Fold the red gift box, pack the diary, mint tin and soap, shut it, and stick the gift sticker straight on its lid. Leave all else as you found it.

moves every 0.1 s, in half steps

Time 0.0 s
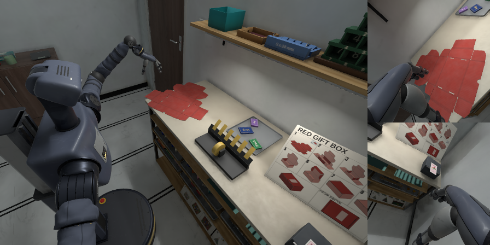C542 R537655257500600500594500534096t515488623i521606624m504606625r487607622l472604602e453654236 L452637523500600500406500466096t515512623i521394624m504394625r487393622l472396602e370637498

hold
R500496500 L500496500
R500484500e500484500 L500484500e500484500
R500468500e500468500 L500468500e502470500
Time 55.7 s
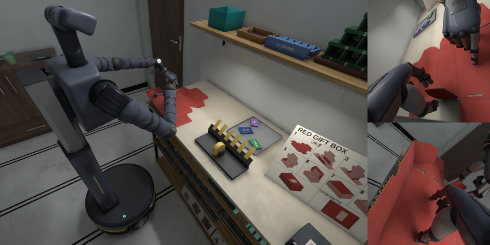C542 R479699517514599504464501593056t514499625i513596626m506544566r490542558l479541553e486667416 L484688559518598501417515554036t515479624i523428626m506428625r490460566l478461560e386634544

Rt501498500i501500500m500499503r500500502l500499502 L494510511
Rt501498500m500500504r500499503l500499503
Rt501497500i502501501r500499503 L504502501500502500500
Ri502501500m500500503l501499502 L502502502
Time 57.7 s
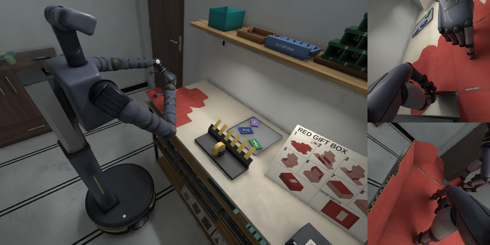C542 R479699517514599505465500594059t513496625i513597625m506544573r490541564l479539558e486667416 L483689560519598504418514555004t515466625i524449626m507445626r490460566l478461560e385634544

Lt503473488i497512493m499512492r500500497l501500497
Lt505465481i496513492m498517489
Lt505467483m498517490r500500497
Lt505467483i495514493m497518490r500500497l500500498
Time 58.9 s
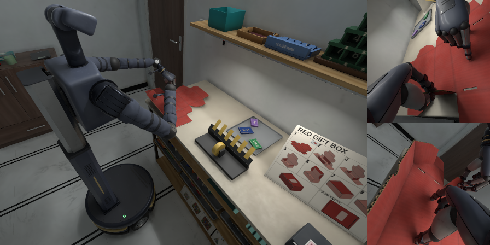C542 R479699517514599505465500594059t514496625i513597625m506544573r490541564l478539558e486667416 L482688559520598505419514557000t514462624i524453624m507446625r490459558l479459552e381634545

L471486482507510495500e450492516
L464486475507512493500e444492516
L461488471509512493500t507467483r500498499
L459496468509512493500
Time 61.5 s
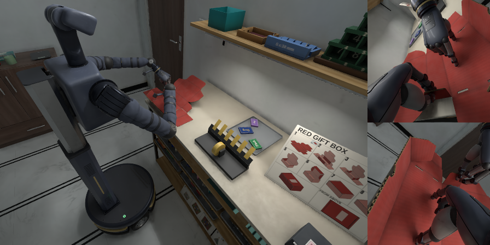C542 R479699517514599504465501594062t513496624i513602624m506544573r490541564l478539558e486667416 L474684554527596511425514565001t513464624i524450625m508446626r490457555l478458551e370634548

Lt501507500i501491500m500491500r500501502l500501501
Lt501515501i501481501m499484500r500504504l500502505
Lt501512501m499486500r500501505l500501504
Li499487501m499491500r500501503l501502504
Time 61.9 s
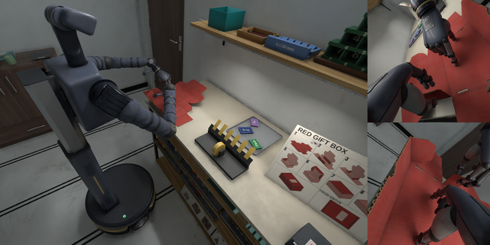C542 R479699517514599504465501594062t513496624i513602624m506544573r490541564l478539558e486667416 L474684554527596511425514565024t514474624i525436625m507433625r490459558l478460553e370634548

Lr500499505l501501504
Ll501501504
hold
Lr500500502
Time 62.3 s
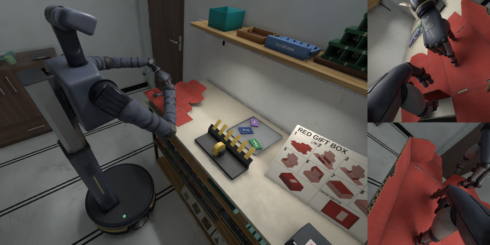C542 R479699517514599504465501594062t513496624i513602624m506544573r490541564l478539558e486667416 L474685554527596511425514565036t515479624i524428626m507428625r490459565l479461559e370634548

Ll500500501
L502500502r500501501
L502498502r500501501
L489498496496498503500e487490506
L463500485491496505500
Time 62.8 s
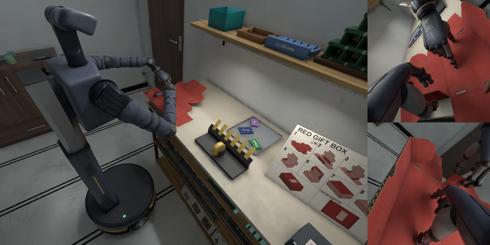C542 R479699517514599504465501594062t513496624i513602624m506544573r490541564l478539558e486667416 L472684553525596509425514564036t515479624i524428626m507428625r490460566l479461560e369633548

L444504478487494506500
L437506471485494508500
L434506467485498508500
L434508461483500511500
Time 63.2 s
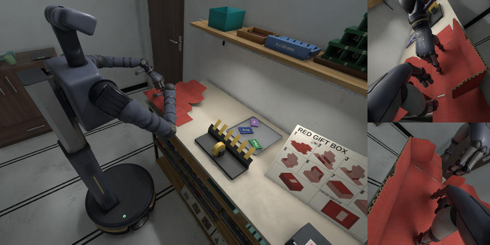C542 R479699517514599504465501594062t513496624i513602624m506544573r490541564l478539558e486667416 L458685546520598500422516560036t515479624i524428626m507428625r490460566l479461560e356633550

L437510457481502511500e445494498
L449506453481506507500e457494498
L475502453482508501500
L510496456485512494500
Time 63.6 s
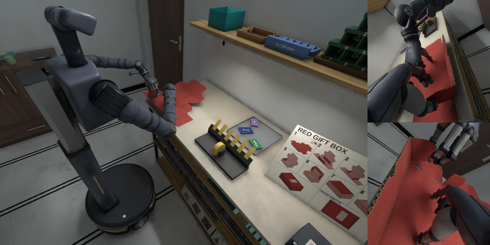C542 R479699517514599504465501594062t512496624i513602624m506544573r490541564l478539558e486667416 L448685536517598488423520561036t515479624i524428626m507428625r490460566l479461560e347633549

L528494457486514488500
L523498450486516486500
L508506446488516488500
L498514446493514491500t501499500
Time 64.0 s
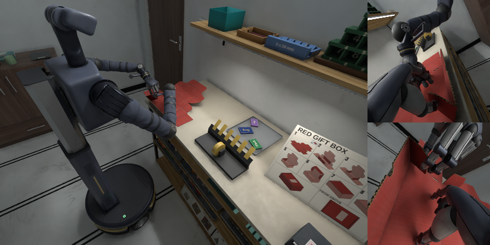C542 R479699517514599504465501594062t513496624i513602624m506544573r490541564l478539558e486667416 L452685524524594476434534567037t514480625i524428626m507428625r490460566l479461560e350638547

L492522449495510495500
L487530455
L489528469498502500500
Lt502498500
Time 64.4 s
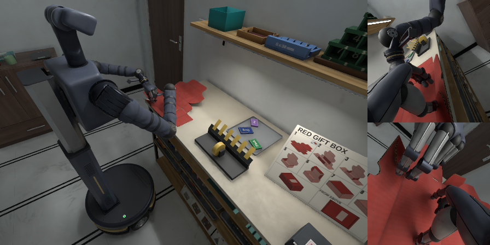C542 R479699517514599504465501594062t513496624i513602624m506544573r490541564l478539558e486667416 L449689515525593474437536569036t514479624i524428626m507428625r490460566l479461560e348641545

L506494511
L513470536500496502500
L515452560505490503500t502500500e506466515
L509446573509486509500e501452520
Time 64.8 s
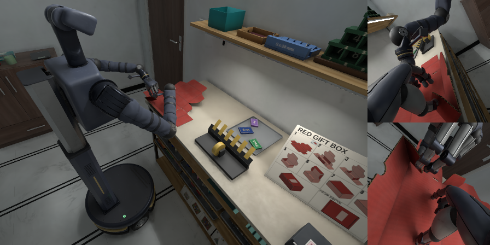C542 R479699517514599504465501594062t513496624i513602624m506544573r490541564l478539558e486667416 L451684522524594476434534567035t516478624i524428626m507428625r490460566l479461560e348638547

L509442575521484517500t500501500
L517438574536482527500t499501500
L521448560536486525500
L513474530520492513500
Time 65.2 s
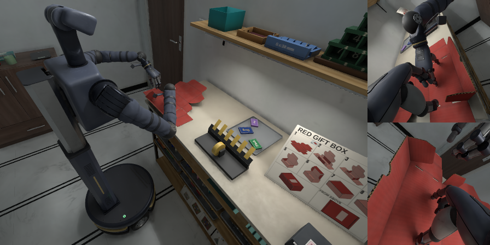C542 R479699517514599504465501594062t513496624i513602624m506544573r490541564l478539558e486667416 L454671538510599500423508563036t515479624i524428626m507428625r490460566l479461560e353625552

L503496510
hold
hold
hold
hold
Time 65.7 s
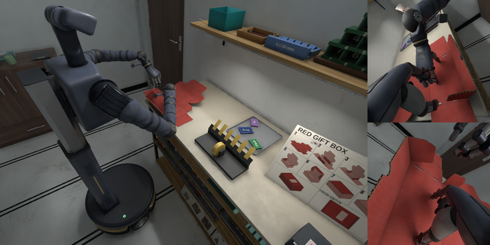C542 R479699517514599504465501594062t513496624i513602624m506544573r490541564l478539558e486667416 L453671538510600501423507563036t515479624i524428626m507428625r490460566l479461560e354624552

L504502499
hold
L504502499
hold
hold
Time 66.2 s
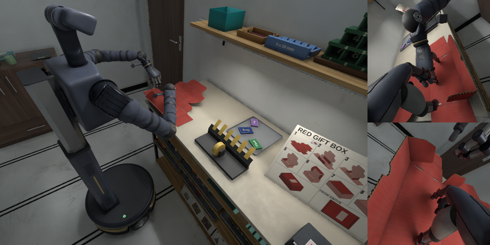C542 R479699517514599504465501594062t513496624i513602624m506544573r490541564l478539558e486667416 L454671538510600501423507563036t515479624i524428626m507428625r490460566l479461560e354625552

R502504498494494501500t502504501i502492502 Lt500504500i500497500m500496500
R501480496496490503500t503516501i503480503m500500499r500500499l500500499 Lt500512500i500488500m500488500
R513442476503498508500t502530500i503466502m500500497r500500497l500500497 Lt500520500i500480500m500481500
R525410448510510513500t502537496i503462497l501500497 L504500497t500523500i500477500m500478500
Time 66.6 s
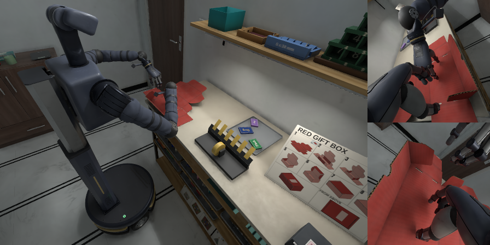C542 R480694515512599504462501592037t515511626i515582627m506544572r490541563l478539557e488665415 L454671539510600501423507563058t515489625i524416626m507416626r490460566l479461560e354625552

R532418418515516516500t502531493i503470493m500500497r500500497l501501498 L520506483504502501500i500485499
R535446398517518518500t500482497i499516492m500500504r500500504l501500504e512512387 L538514472509504503500
R540480385521518517500t499474495l500499504 L550520470510504502500
R539504379522518515500t498476495i497524495 L552520472510502502500
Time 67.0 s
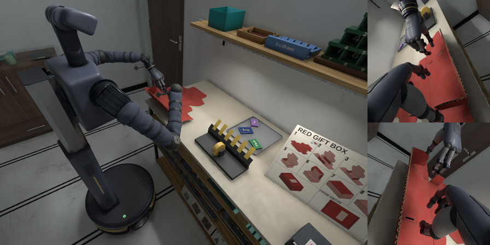C542 R485681499503599514473487595018t516524622i517570621m507543572r490540564l479540558e491667392 L459673535508600504424504565089t515506625i524402625m507402626r490460566l479461560e362626552

R536514373522516513500t499492494r500500501 L548526469510502502500
R531514380520514513500t501506500i501492497m500500499r500500499l500500499 L546534469510504502500
R519510424513510508500t502499499i500500499m499500500r500499500l501500500 L533560477508502501500e541518488
Ri500502500r500500501 L519582489e520530487
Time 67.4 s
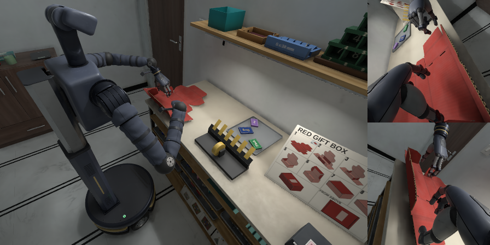C542 R492683474496595530485470594034t515512618i515579616m506544574r490540565l478539559e486663361 L470680528507599511426497567090t515506624i524401625m507401626r490460566l479461560e373628549

R500502502t498497498m500500501r500500501l500500501 L506594499502500500500e510536486
Rt498499499 L501588504
L500566500
L498544498
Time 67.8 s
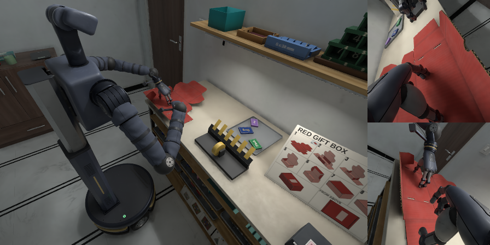C542 R492684474496595530486469594039t515510616i515584616m506544574r490540566l478539560e486663361 L471698528507599512425498566090t515506624i524401625m507401626r490460566l479461560e374635547

L496532499
Li501499500
hold
R506502501 L500530500
